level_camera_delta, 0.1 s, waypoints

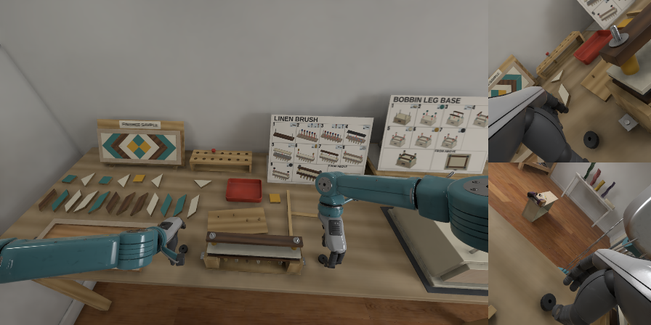R 254 599 251, 0 100 0, -5 0 -100, 35, tips 15 22 124, 21 72 125, 4 72 125. L -207 598 282, 0 100 0, -4 0 -100, 69, tips 15 11 123, 15 -101 125, 6 -43 77. Base. Camera 1425, 0 67 74, 100 0 0

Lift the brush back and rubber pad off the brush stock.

R500500500500499500501t500500500i500500500m500500500 L499501500500500500501t500500500i500496498m500500498 B500501500
